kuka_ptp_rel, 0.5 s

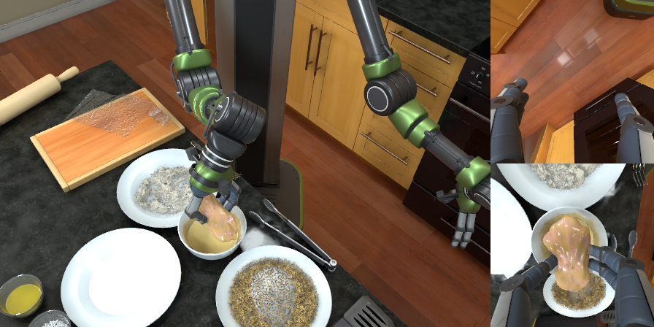R joints -24 38 87 -39 -105 -127, 646 -42 1033, 0 0 -100, -69 72 0, 39, tips 0 -28 145, 12 28 146, -12 29 146. L joints 41 32 53 -28 -115 -46, 442 593 775, 0 0 -100, -100 0 0, 126, tips 0 75 145, 12 -74 147, -12 -74 147. Torso joints 623. Camera 1198 56 1809, -66 -4 -75, -7 100 1

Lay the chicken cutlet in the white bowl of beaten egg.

R: PTP_REL {A1 0.44, A2 -2.03, A3 -3.41, A4 0.93, A5 4.49, A6 3.16}
R: GRIP(24.2)
